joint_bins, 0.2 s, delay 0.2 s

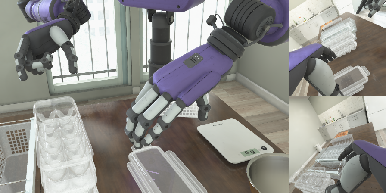R joints 73 16 -80 100 9 -71 144, 894 131 249, 48 72 -50, 83 -56 0, 85, tips 26 6 218, 26 158 219, 11 76 130, -17 70 115, -37 69 104. L joints 68 64 -59 85 96 -61 -14, 831 547 166, -6 -15 -99, -86 50 -3, 168, tips 27 28 211, 37 -192 212, 7 -193 214, -22 -194 207, -48 -186 176. Torso joints 418. Camera 1415 884 590, -73 -52 -45, -58 82 -1

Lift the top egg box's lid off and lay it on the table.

done
